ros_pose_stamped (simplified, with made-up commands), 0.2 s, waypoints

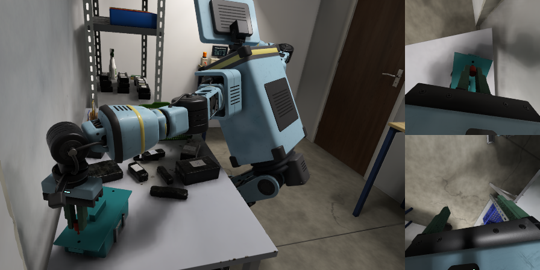R 384 -416 976, 0 0 -100, 0 100 0, 110. L 22 859 872, -1 0 -100, 87 49 -1, 14. Base. Camera -452 1104 1343, 50 -76 -41, -81 -58 11
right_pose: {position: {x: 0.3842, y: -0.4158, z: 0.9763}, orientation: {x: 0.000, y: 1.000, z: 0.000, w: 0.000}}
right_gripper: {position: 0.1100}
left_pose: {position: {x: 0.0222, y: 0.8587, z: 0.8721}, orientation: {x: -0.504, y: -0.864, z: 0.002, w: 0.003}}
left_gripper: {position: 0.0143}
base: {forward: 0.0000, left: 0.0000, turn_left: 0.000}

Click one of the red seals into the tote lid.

right_pose: {position: {x: 0.3841, y: -0.4159, z: 0.9763}, orientation: {x: 0.000, y: 1.000, z: 0.000, w: 0.000}}
left_pose: {position: {x: 0.0228, y: 0.8593, z: 0.8719}, orientation: {x: -0.504, y: -0.864, z: 0.001, w: 0.004}}
left_gripper: {position: 0.0000}
base: {forward: -0.0001, left: 0.0000, turn_left: 0.000}
